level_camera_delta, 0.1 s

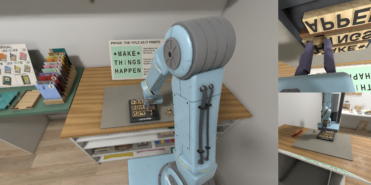R 51 562 423, -2 98 17, -99 0 -12, 23. Camera 620, 0 72 69, 100 0 0

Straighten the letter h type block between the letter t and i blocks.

R500500497499500500477
